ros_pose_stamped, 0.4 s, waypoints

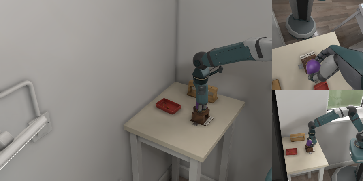R 573 72 103, 44 -41 -80, -58 55 -60, 49, tips 14 10 124, 22 73 125, 4 75 125. Camera -292 991 923, 72 -46 -51, -57 -82 -5
pose: {position: {x: 0.5728, y: 0.0722, z: 0.1032}, orientation: {x: -0.376, y: 0.870, z: -0.292, w: 0.126}}
gripper: {position: 0.0489}
thumb: {thumb_x: 0.0140, thumb_y: 0.0099, thumb_z: 0.1243}
index: {index_x: 0.0215, index_y: 0.0730, index_z: 0.1254}
middle: {middle_x: 0.0039, middle_y: 0.0746, middle_z: 0.1252}

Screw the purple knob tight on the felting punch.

pose: {position: {x: 0.5802, y: 0.0751, z: 0.1019}, orientation: {x: 0.035, y: 0.948, z: -0.317, w: -0.012}}
gripper: {position: 0.0347}
thumb: {thumb_x: 0.0154, thumb_y: 0.0175, thumb_z: 0.1241}
index: {index_x: 0.0212, index_y: 0.0704, index_z: 0.1246}
middle: {middle_x: 0.0042, middle_y: 0.0718, middle_z: 0.1255}
